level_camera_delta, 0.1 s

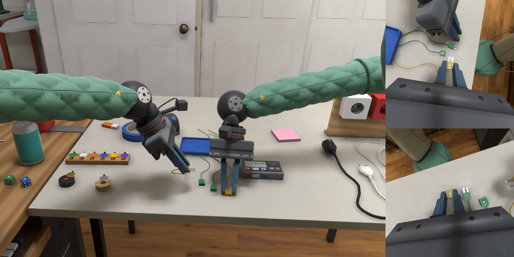R 100 501 653, -7 83 -56, -99 0 12, 15. L -15 445 666, 56 83 -2, -3 0 -100, 15. Camera 516, 1 46 89, 100 -2 0

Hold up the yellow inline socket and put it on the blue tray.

R499490501500502500485 L500500500500500500486
